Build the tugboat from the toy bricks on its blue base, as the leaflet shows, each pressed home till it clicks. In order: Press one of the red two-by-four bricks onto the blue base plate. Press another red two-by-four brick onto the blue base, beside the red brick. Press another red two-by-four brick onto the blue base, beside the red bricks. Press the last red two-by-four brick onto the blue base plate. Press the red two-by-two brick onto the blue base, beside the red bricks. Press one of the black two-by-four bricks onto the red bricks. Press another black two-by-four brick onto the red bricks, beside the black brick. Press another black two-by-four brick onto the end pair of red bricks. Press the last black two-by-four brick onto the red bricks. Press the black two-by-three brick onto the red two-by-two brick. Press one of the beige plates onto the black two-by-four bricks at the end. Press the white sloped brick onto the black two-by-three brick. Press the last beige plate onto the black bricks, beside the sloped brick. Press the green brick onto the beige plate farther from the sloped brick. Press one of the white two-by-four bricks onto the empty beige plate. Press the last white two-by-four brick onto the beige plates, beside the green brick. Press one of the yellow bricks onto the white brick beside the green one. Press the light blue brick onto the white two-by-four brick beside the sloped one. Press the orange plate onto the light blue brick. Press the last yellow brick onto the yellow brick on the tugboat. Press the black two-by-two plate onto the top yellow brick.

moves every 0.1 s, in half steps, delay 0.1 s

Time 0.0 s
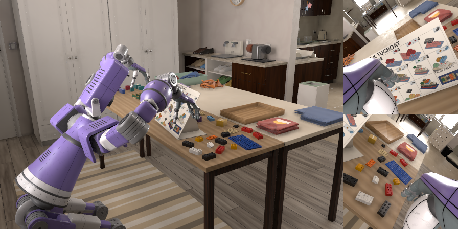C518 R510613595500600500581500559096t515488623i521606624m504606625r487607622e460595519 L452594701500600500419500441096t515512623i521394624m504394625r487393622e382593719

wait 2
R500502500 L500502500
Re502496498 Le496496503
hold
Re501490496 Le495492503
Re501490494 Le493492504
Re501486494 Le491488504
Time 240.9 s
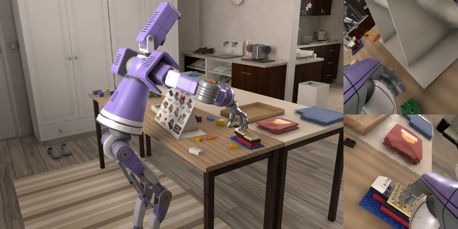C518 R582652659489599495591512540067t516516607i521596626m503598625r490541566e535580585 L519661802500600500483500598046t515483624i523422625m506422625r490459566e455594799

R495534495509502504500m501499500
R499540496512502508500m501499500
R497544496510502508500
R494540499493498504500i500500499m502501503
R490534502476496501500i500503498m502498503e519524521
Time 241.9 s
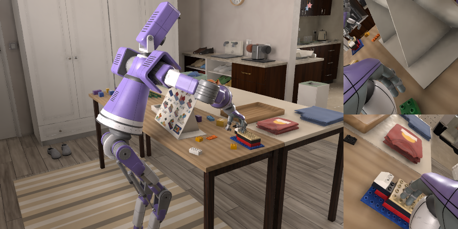C518 R582654659492600496591509540066t516516607i521600624m505593626r490541566e534580585 L519661802500600500483500598046t515483624i523422625m506422625r490459566e455594799

R493492497m500501502
R500490500m499506500
Rm499506498
hold
hold
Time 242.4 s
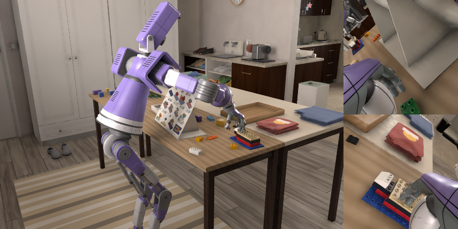C518 R581653658489599495591512540067t516516607i521598625m504597626r490541566e534579585 L519661802500600500483500598046t515483624i523422625m506422625r490459566e455594799

R513500505
R525498511
R536498517
R539500519
R534502516
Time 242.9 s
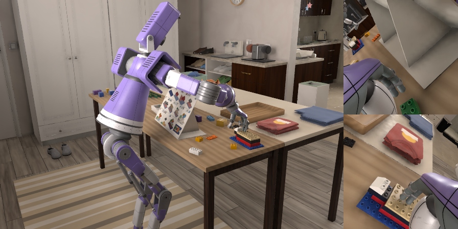C518 R588653661489599495591512540067t516516607i521598625m504597626r490541566e537582588 L519661802500600500483500598046t515483624i523422625m506422625r490459566e455594799

R522508510
R511518504505502503500
R505526497511502504500
R499532496513502505500
R499540494507502507500m500503500
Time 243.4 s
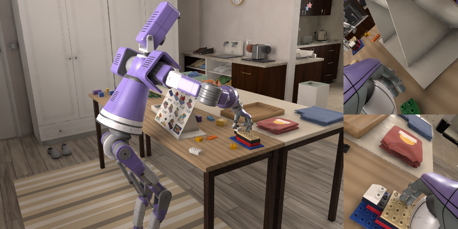C518 R591655663489599503591509540064t516516607i521596625m504594625r490541566e538584589 L519661802500600500483500598046t515483624i523422625m506422625r490459566e455594798

R496538499491500504500i501503500m500507500
R494534499475498499500m500510500
R494526499m500511500
R497516496492500510500i501505500m500512499
R497508495497500513500i501505499m500512499
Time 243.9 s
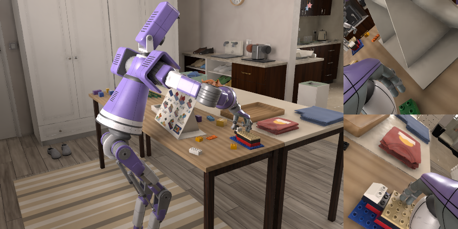C518 R591655663494600497592507539068t516516607i521598626m504598625r490541566e538585590 L519661802500600500483500598046t515483624i523422625m506422625r490459566e455594799

R497500495m500510500
R497492496i500498500m499505501
R498482500i499495500m499498502
R500468500i499496501m499491502
R500460500
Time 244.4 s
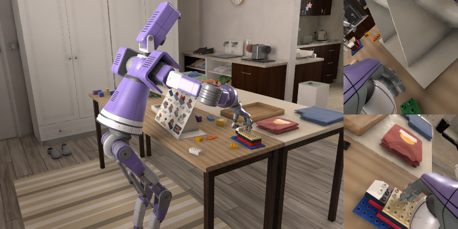C518 R590651662489599495591512539069t516516607i521597625m503602626r490541566e538583589 L519661802500600500483500598046t515483624i523422625m506422625r490459566e455594799

R498474500
R500490500m500499500
R500500500
hold
R498502498
R487512495
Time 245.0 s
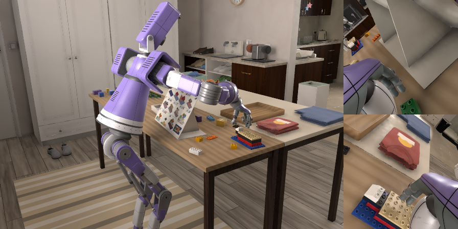C518 R590648662489599495591512539067t516516607i521597626m503597627r490541566e538582589 L519661802500600500483500598046t515483624i523422625m506422625r490459566e455594799

R475524489
R475528489
R480528490502502502500
R489528494505502503500
R497528496509502504500
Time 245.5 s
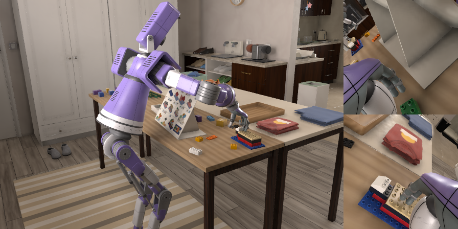C518 R585654660488599496591512539067t516516607i521597626m503597627r490541566e536582587 L519661802500600500483500598046t515483624i523422625m506422625r490459566e455594799

R501530496511502506500
R499538496509502506500i501502499
R496540499491498504500i502504498
R494536501476496501500i502507498
R496524501i502509499
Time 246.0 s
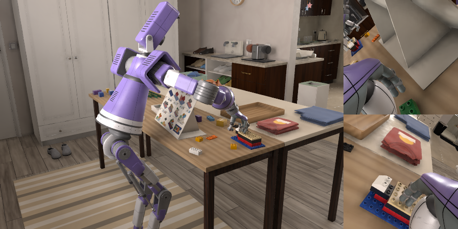C518 R585655660492600500592507539063t516516607i521595625m503593626r490541566e535582586 L519661802500600500483500598046t515483624i523422625m506422625r490459566e455594798

R498514498492500510500i502504500
R497506496i503501501
R495498497i503499501
R495490497i502496502
R498482498i500496502
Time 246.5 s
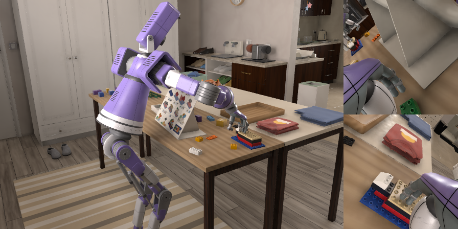C518 R584655660491599496591510539067t516516607i523597625m503598627r490541566e536582586 L519661802500600500483500598046t515483624i523422625m506422625r490459566e455594799

R500468500i498499500m500498500
R500462500i498502499
R500474500500500502500
R500490500
hold
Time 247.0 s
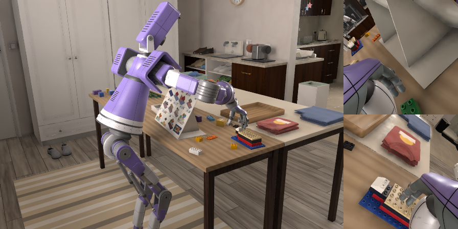C518 R584648660489599495591512539066t516516607i521597626m503596627r490541566e535579585 L519661802500600500483500598046t515483624i523422625m506422625r490459566e455594799

R500500500
R500498502
R500486512
R501472522500500498500
R499452537e517500515
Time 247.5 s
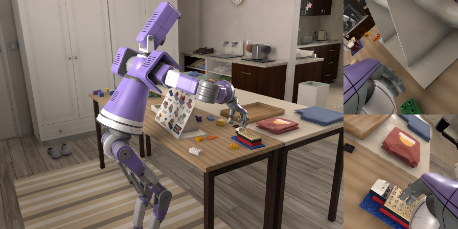C518 R584645662489599495591512539066t516516607i521597626m503596627r490541566e536580586 L519661802500600500483500598046t515483624i523422625m506422625r490459566e455594799

R500436549501500496500
R500422561503500495500
R500414567503500495500
R500408569503500493500
R500406571503500493500
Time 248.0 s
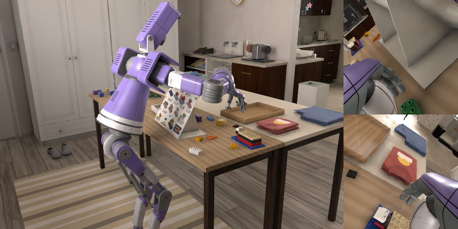C518 R584623678494600498592506539066t516516607i521597626m503596627r490541566e545582596 L519661802500600500483500598046t515483624i523422625m506422625r490459566e455594799

R500408571501500494500e549496570
R500408571501500494500e549486578
R500416567503500495500
R500426559503500495500
R501442545
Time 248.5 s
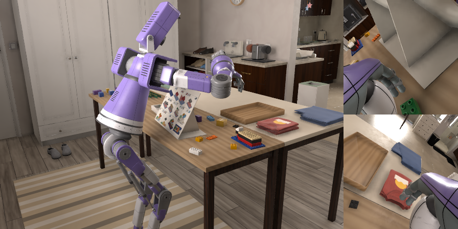C518 R585601696499600500592501539066t516516607i521597626m503596627r490541566e556579615 L519661802500600500483500598046t515483624i523422625m506422625r490459566e455594799

R500458531
R499476516
hold
hold
hold
hold
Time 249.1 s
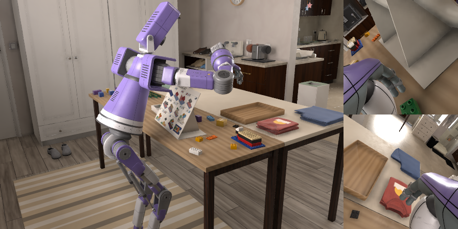C518 R584595700500600500592500539066t516516607i521597626m503596627r490541566e558577621 L519661802500600500483500598046t515483624i523422625m506422625r490459566e455594799

hold
R502502502
hold
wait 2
L502514500
L504526497
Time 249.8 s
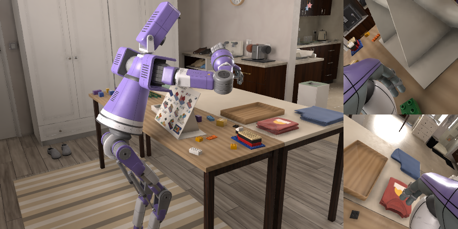C518 R585595700500600500592500539066t516516607i521597626m503596627r490541566e558577621 L519661802500600500483500598046t515483624i523422625m506422625r490459566e456594798

L502532498
L500526500
L500516500
hold
hold
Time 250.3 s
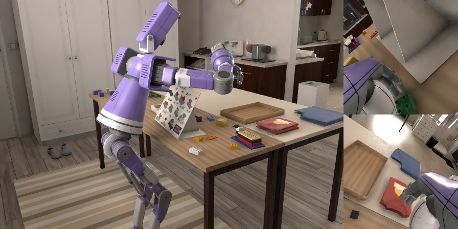C518 R585595700500600500592500539066t516516607i521597626m503596627r490541566e558577621 L520668802500600500483500598046t515483624i523422625m506422625r490459566e457597797

hold
Rt500499501i500501500
Rt501495508i500503500m500501500
Rt503487515i501506500m501505500
Rt502477514i502507499m502508499
Rt498479508m503508499
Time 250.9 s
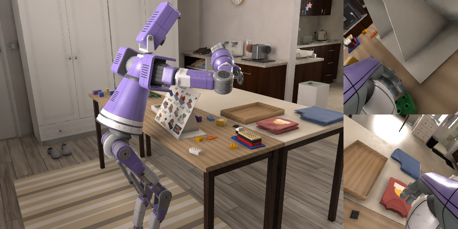C518 R585595700500600500592500539085t518502622i522604625m504601627r490541566e558577621 L520668802500600500483500598046t515483624i523422625m506422625r490459566e457597797

Rt497487501
Rt498495499m501503499
hold
hold
Lt500495500i500505500m500505500
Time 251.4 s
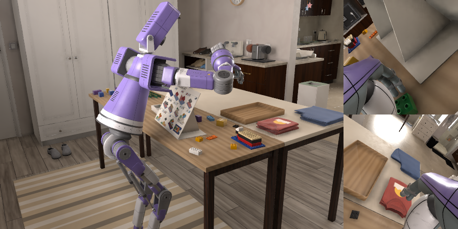C518 R585595700500600500592500539096t515488623i523605625m506606625r490541566e558577621 L520667802500600500483500598046t515483624i523422625m506422625r490459566e457597797

Lt500489500i500511500m500510500
Lt500489500i500511500m500511500
Lt500493500
Lt501492498i500503499m500503499r500500499
Lt502477493i499509497m500508496r500500497
